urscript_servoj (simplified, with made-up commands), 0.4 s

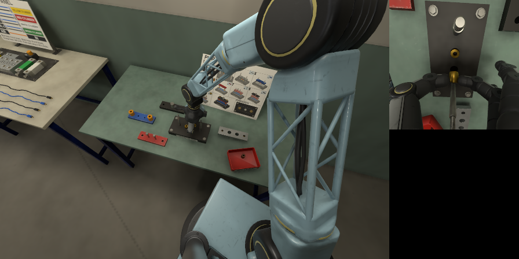R joints -42 36 16 114 -17 32 55, 397 493 66, 0 1 -100, 97 26 0, 14, tips 0 -21 157, 30 95 176, 0 17 159, -30 95 177. Torso joints 487. Camera -3 239 822, 43 27 -86, 53 -85 0
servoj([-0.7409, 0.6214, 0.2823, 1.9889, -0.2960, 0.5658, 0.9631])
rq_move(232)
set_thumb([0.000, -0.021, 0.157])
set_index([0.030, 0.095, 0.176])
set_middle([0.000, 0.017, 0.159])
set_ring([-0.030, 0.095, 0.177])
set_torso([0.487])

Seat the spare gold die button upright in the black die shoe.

servoj([-0.7353, 0.5916, 0.2970, 1.9795, -0.2793, 0.6070, 0.9547])
rq_move(254)
set_thumb([0.000, -0.017, 0.155])
set_index([0.030, 0.094, 0.176])
set_middle([0.000, 0.010, 0.156])
